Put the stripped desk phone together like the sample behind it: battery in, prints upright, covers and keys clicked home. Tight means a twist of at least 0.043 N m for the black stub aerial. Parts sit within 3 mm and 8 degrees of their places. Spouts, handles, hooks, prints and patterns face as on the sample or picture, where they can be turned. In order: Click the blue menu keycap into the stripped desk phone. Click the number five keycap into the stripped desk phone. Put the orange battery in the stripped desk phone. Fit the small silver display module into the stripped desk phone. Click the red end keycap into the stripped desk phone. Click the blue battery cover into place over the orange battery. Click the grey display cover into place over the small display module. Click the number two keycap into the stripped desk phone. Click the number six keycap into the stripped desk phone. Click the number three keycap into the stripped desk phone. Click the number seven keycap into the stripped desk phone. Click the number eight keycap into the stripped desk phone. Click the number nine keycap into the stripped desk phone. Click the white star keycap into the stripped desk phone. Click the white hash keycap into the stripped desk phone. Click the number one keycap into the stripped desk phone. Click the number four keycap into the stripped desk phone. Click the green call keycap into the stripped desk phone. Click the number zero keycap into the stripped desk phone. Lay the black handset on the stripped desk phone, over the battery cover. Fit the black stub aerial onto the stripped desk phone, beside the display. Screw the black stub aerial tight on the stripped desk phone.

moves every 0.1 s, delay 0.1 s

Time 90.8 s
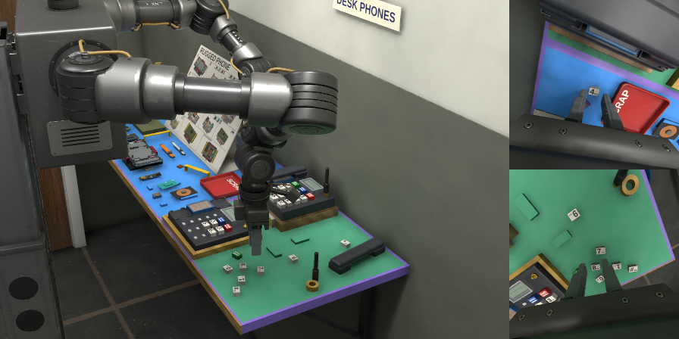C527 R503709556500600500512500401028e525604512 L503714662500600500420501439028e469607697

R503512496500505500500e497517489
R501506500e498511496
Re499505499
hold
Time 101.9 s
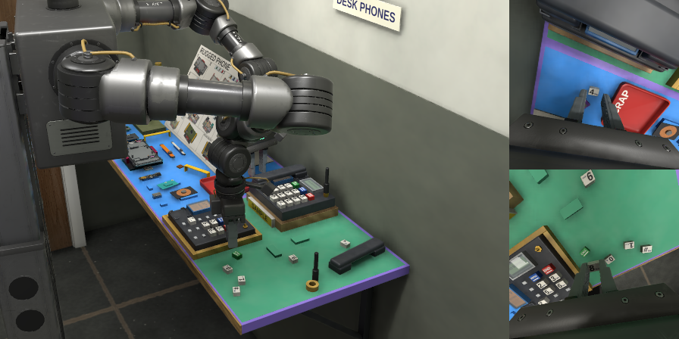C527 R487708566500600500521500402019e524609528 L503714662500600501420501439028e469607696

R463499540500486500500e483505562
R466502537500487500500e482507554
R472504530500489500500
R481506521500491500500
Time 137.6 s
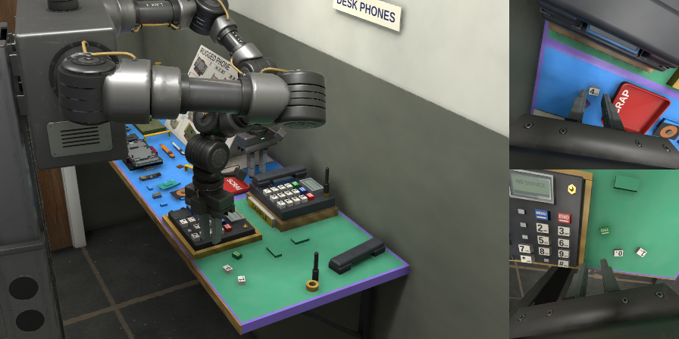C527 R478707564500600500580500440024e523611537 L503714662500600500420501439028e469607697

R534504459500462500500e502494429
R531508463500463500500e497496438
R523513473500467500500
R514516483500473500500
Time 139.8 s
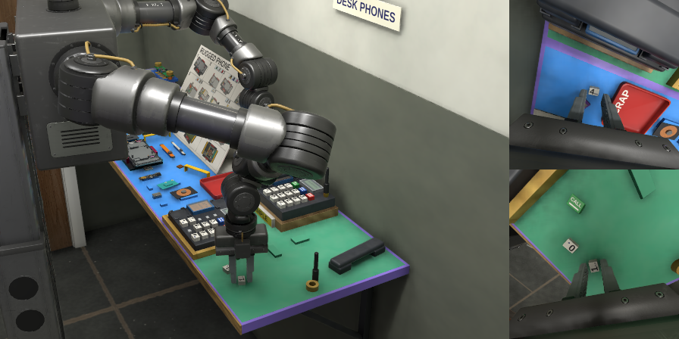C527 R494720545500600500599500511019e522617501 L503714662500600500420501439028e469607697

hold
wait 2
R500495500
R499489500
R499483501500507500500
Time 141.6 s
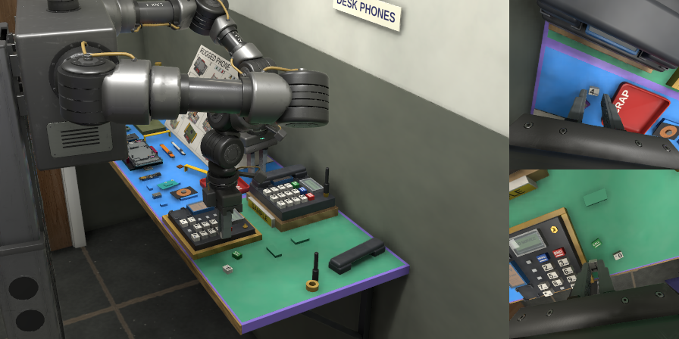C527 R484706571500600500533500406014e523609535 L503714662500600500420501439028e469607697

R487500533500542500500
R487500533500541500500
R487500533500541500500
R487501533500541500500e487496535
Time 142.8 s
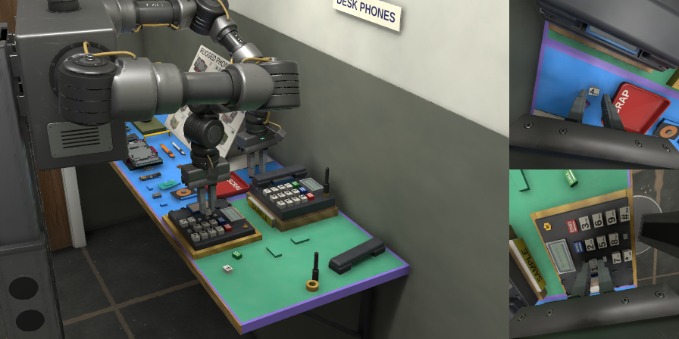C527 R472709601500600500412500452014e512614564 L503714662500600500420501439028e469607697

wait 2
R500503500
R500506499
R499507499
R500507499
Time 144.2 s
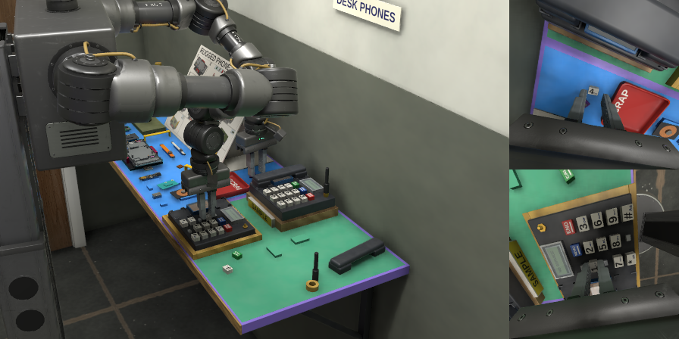C527 R472713601500600500412500452014e512617564 L503714662501600501420501439028e469607697

hold
hold
hold
hold
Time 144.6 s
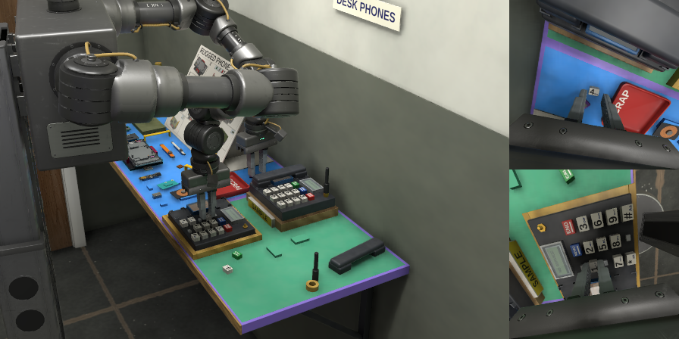C527 R472713601500600500412500452014e512617564 L503714662500600500420501439028e469607697

hold
R500501500500500500510 L500507500499499500500
R500501500500500500506 L499514501
L499516501500499500500
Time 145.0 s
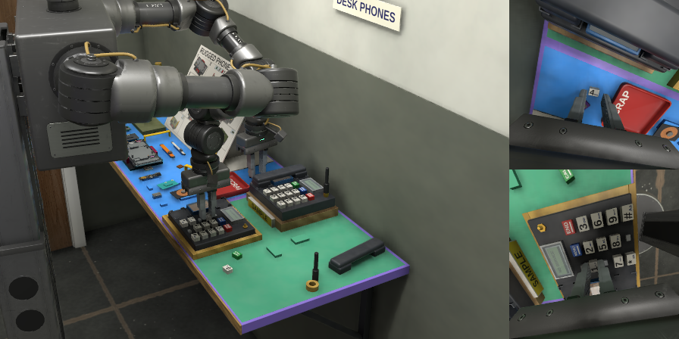C527 R472713601500600500412500452022e512617564 L503716662500600500421500439028e469608697

L500513500
L500508499
R500500499 L499504499500500500472
L500501500
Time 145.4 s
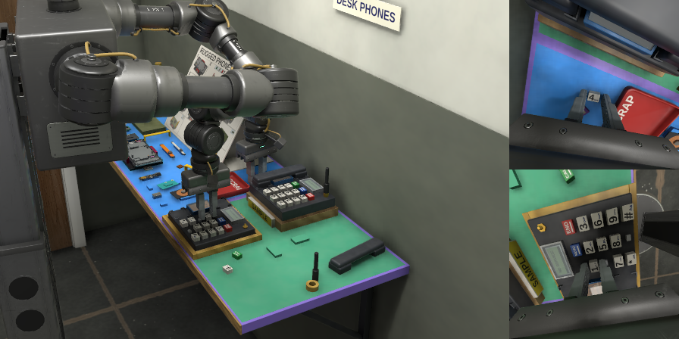C527 R472713601500600500412500452020e512617564 L503721662500600500421500438028e469612696

hold
hold
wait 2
R500499500
R500494500
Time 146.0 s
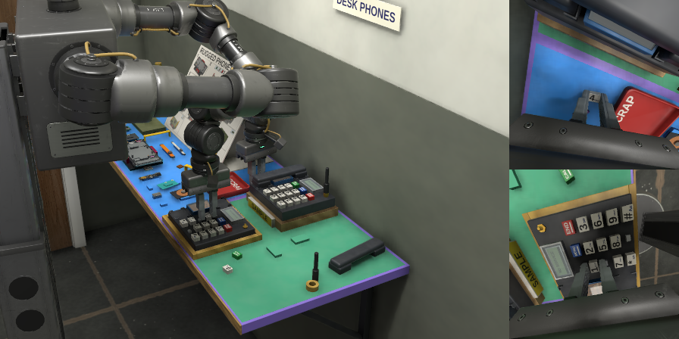C527 R472713601500600500412500452020e512617563 L503721663500600500421500438019e469612696

R500487500500499500500 L500499500
R503481497500492500500 L500494500
R507479492500483500500 L499488499500499500500
R516482482500472500500 L496479496500495500500
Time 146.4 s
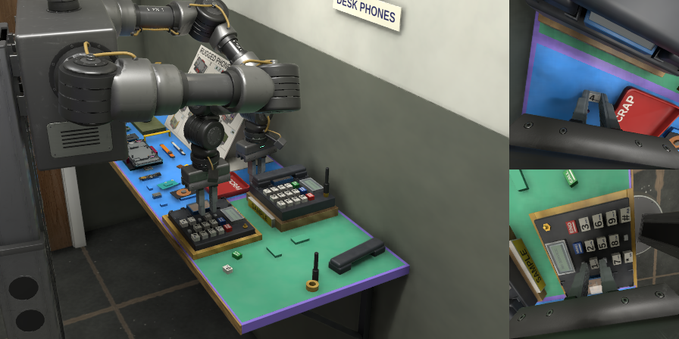C527 R472708600500600500414500449020e513614563 L503720663500600500421500438019e469612696

R524488473500465500500 L491474490500489501500
R529493468500460500500 L482475478500482501500
R531496467500459500500e515485461 L474481465500477500500
R530498467500459500500e513487460 L470488458500474500500
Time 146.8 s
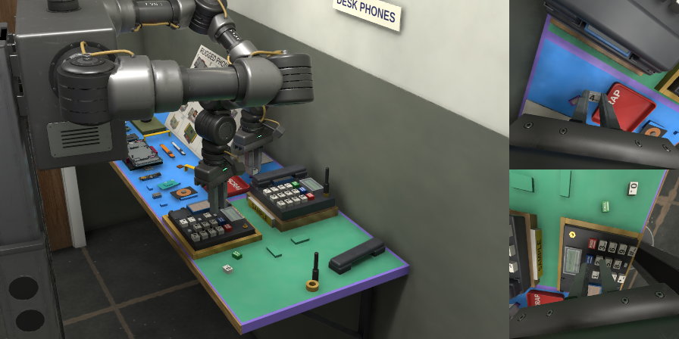C527 R481703591500600500445500416020e519607552 L499711658500600500431500428019e468607698

R530499468500459499500e511489460 L470492456500473500500
R530500468500459500500e509490459 L470496454500473501500
R531500468500459500500 L472497454500473501500
R531501467499458500500 L472498453500473501500e517509467
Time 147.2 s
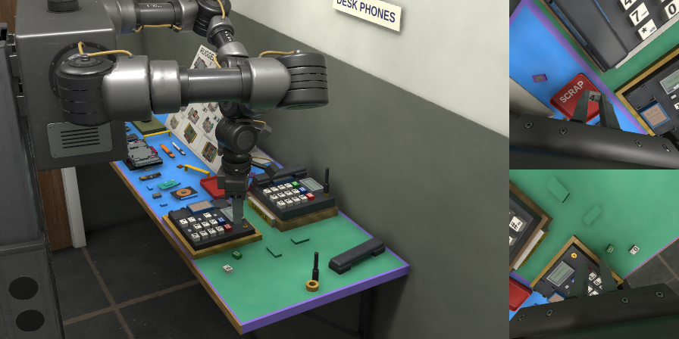C527 R493702578500600500500500400020e524602536 L487707641501600500461500408019e472609692

R528501469500459500500 L474498453500473500500e518505461
R524504473500462500500 L473500452500473500500e520499452
R519505480500468499500 L474501453500473500500e518501449
R511506489500478499500 L476500453500473500500e515502448
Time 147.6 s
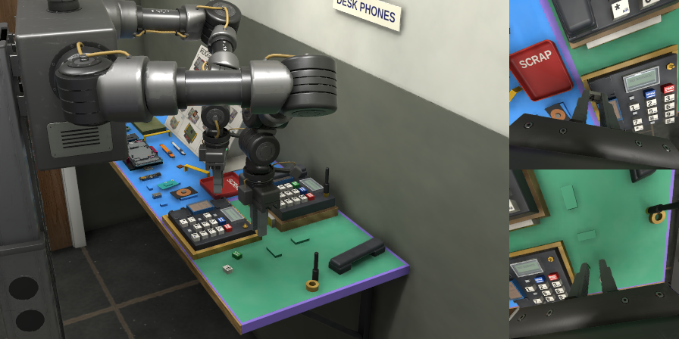C527 R505703566500600500553500415020e526598520 L476706621500600500498500400019e480611676

R505506495500487500500 L477501454500473500500e513499446
R501504499500494500500 L484503460500476500500e509499453
L490505468499479500500e504503464
L496506482500485500500e501508482
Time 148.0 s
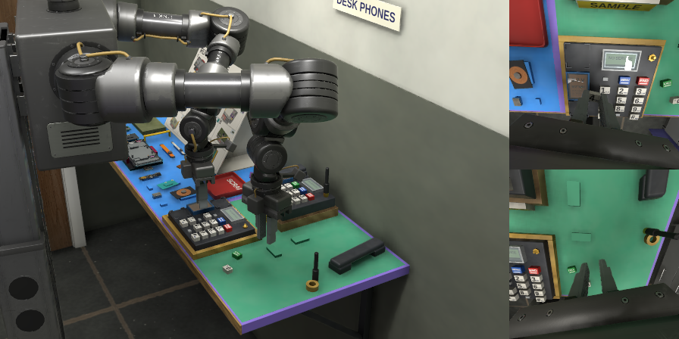C527 R508705563500600500571500429020e526599517 L468707603500600500534500406019e485611654

L500506493500491500500e500506494
L501505499
hold
hold
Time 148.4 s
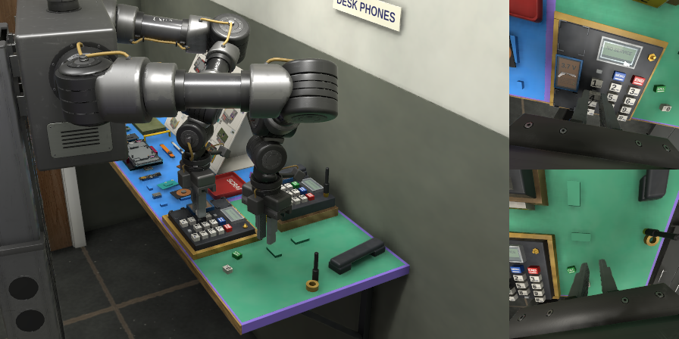C527 R508705563500600500571500429020e526599517 L467709598500600500548500412019e485613649

hold
L500503500
L500507501
L500508501
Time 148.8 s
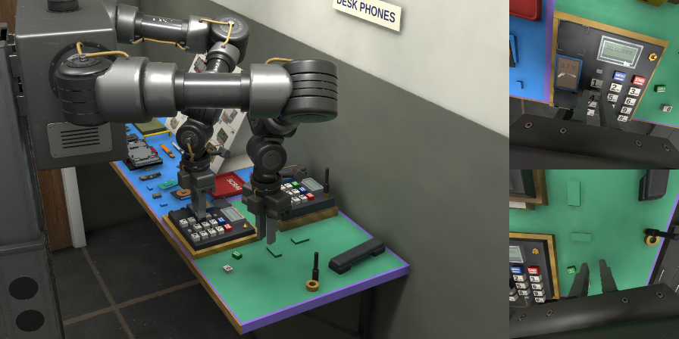C527 R508705563500600500571500429020e526599517 L467710598500600500547500412019e485614649

L500507500
L500506499
L500507500
L500508500
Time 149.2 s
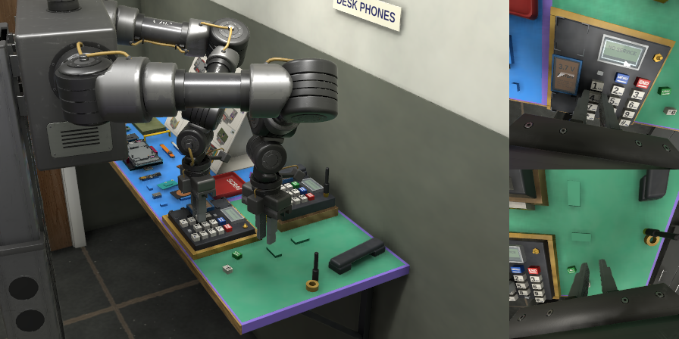C527 R508705563500600500571500429020e526599517 L467713598500600500547500412019e485616649

L500509500
hold
hold
L500506500
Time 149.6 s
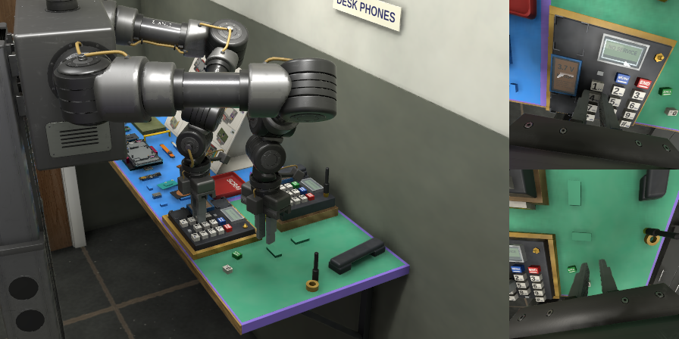C527 R508705563501600500571500429020e526599517 L467713598501600500547500412019e485617649

L500502500
hold
L500501500
hold
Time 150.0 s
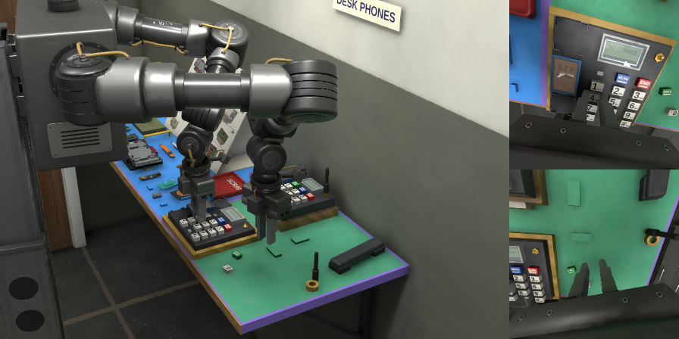C527 R508705563500600500571500429020e526599517 L467713598500600500547500412019e485617649

hold
L500501500500499500510
L500501500500499500505
hold
hold
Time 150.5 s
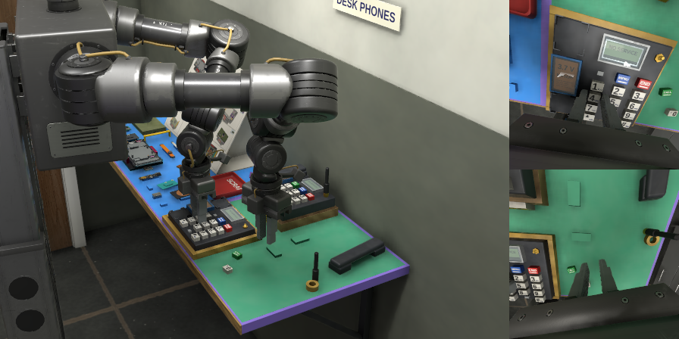C527 R508705563500600500571500429020e526599517 L467713598500600500548500412027e485617649

L500497500
L500491500
L499483504
L498476511
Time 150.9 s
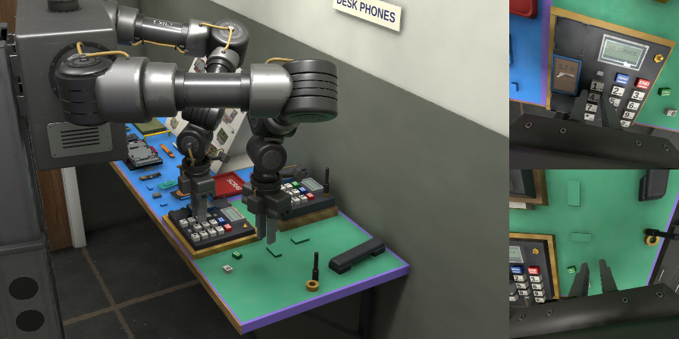C527 R508705563500600500571500429020e526599517 L467712598500600500548500412024e485616649

R495501502500500500508 L495477525
R487502505 L492484541
R476505510 L489491553
R467509515 L488495557
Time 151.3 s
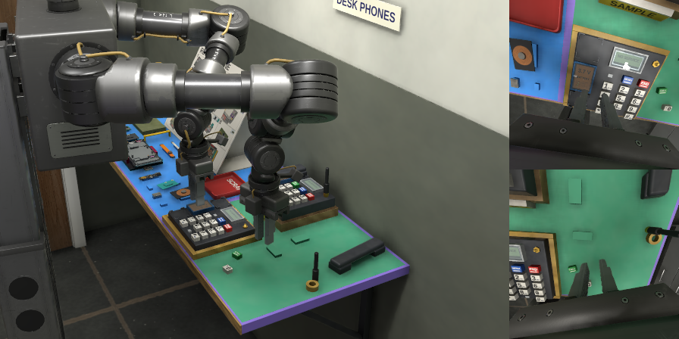C527 R506706563500600500571500429027e526600518 L465704607501600500548500412024e485609658

R465513515 L488497557e483493559
R471516511 L488499556e478494559
R481516506 L488499556e472495563
R492513503 L488500556e465498563
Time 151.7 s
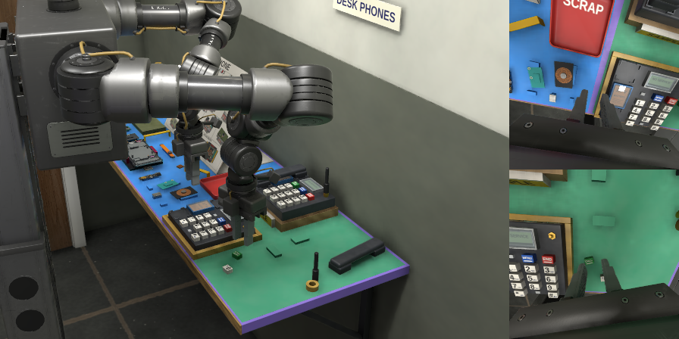C527 R493710569500600500571500429028e525606529 L460702630501600500548499412024e477607682

R498508501 L488501556e459497561
R500504500 L488502556e452497561
L490502551e451497553
L491504542e456499542
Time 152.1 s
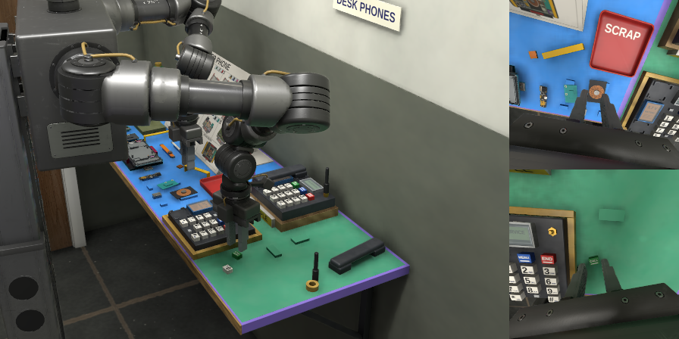C527 R491714569500600500571500429028e524610531 L455702653500600500548500412024e461605707

L494506528e470501525
L497507515
L499506505
hold
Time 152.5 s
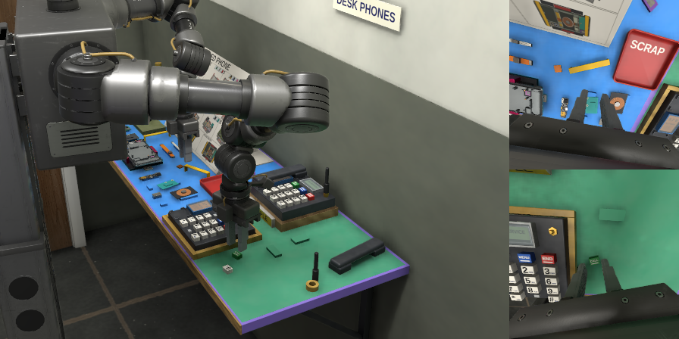C527 R491714569500600500571500429028e524610531 L452704666500600500548500412024e447606719

hold
hold
R499507500
R499513500
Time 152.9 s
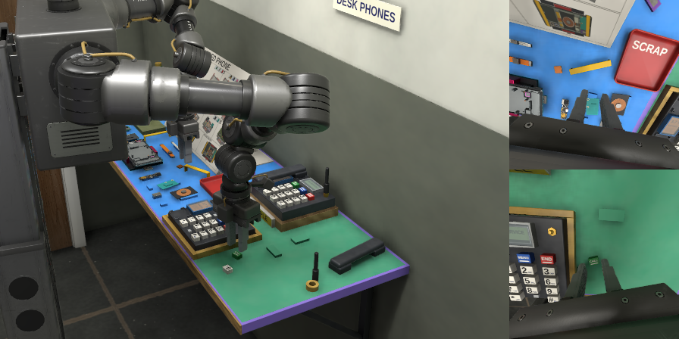C527 R491714569500600500571500429028e524610531 L452705666500600500548500412024e446606719

R499516499
R500513499
R500508500500499500500
R500504500
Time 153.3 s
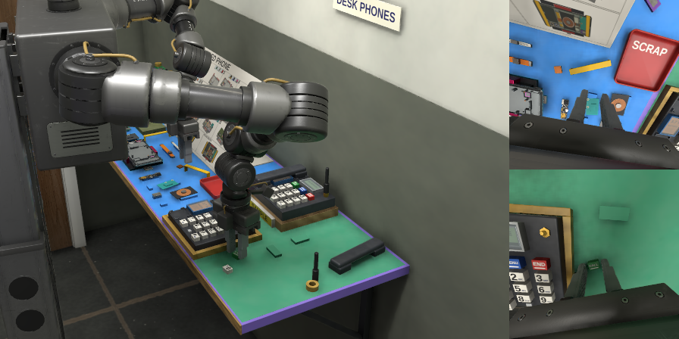C527 R491720569500600500571500429028e523615531 L452705666500600500548500412024e446606719

R499501500500500500500
hold
R500500500
R500500500500500500472
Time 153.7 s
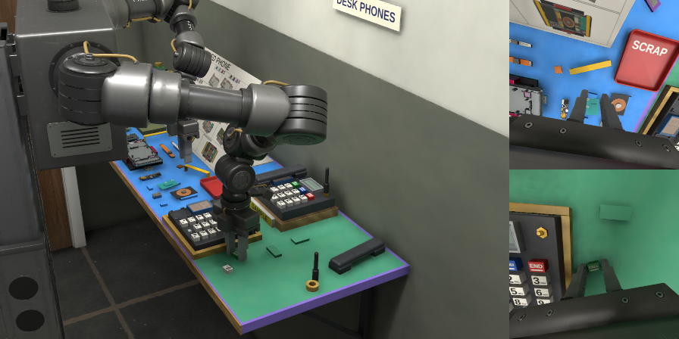C527 R491721569500600500571500430028e523616531 L452705666500600500548500412024e446606719

hold
R500500500
hold
R500499500
R500494500
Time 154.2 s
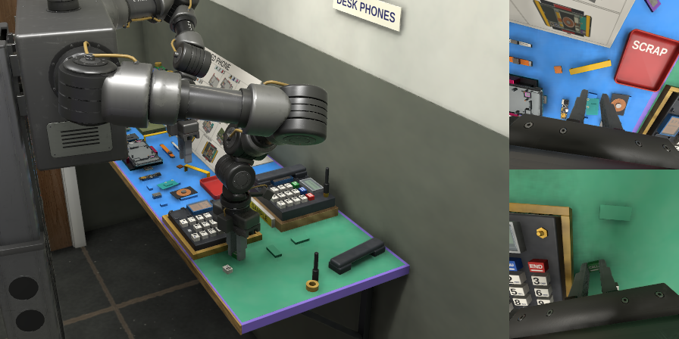C527 R491721569500600500571500430019e523616531 L452705666500600500548500412024e446606719

R500487500
R499477501500502500500
R498470505500504500500e502473508
R493468518500506500500
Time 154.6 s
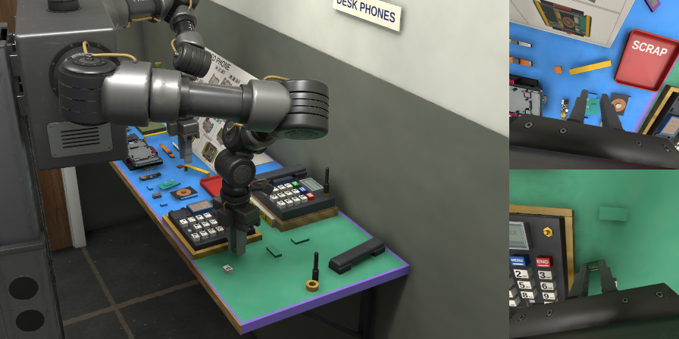C527 R491716569500600500570500429019e524612531 L452705666500600500548500412024e446606719

R487471533500508500500
R481480544499509500500
R479490549499509500500
R479498551500509500500
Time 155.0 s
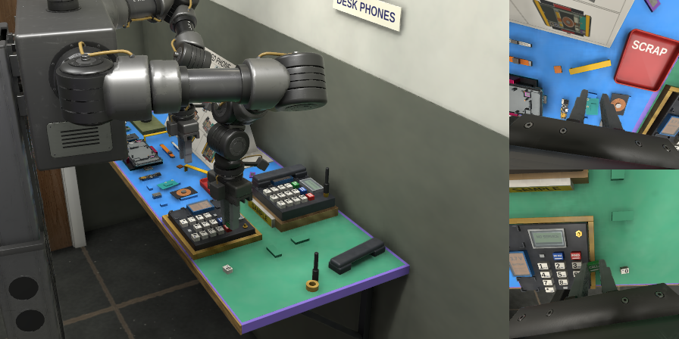C527 R486705581500600500563500422019e522603543 L452705666500600500548500412024e447606719

R480503549501509500500
R484508538501509500500e482508537
R488513527500508500500e486512526
R494513514500505500500e492512513
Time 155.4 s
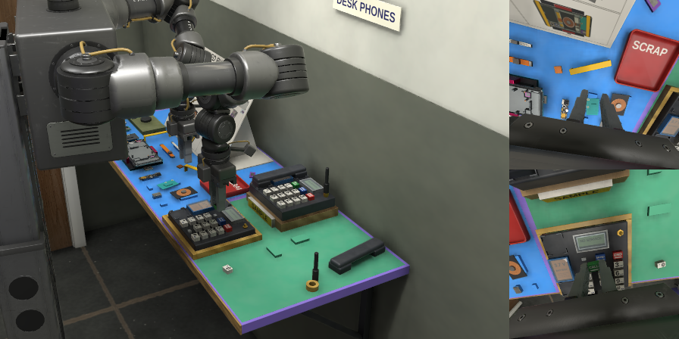C527 R478705600500600500552500415019e514605562 L452705666500600500548500412024e447606719

R497510506e497509504
R500505500501501500500
hold
hold
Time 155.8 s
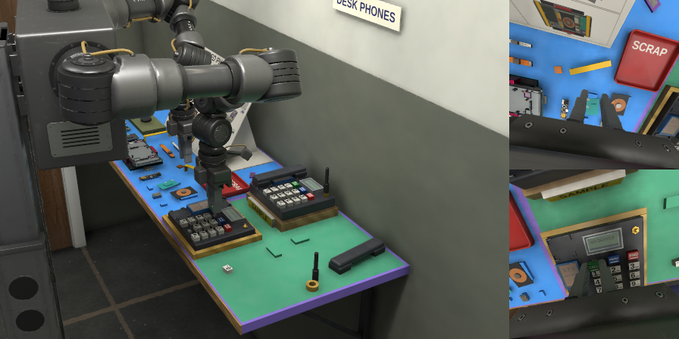C527 R476709603500600500548500412019e512609565 L452705666500600500548500412024e446606719

R500500500
hold
R500502500
R500505500
